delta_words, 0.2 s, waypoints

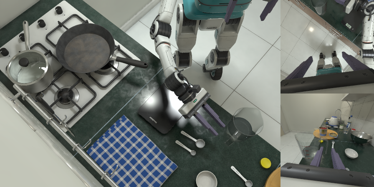R 301 1045 313, 68 37 -63, -69 5 -72, 35. L 397 832 695, 0 100 0, -100 0 -4, 128. Camera 1158, -1 91 41, 100 1 0

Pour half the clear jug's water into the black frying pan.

R right 4 down 9 near 5 tipaway 0 L right 0
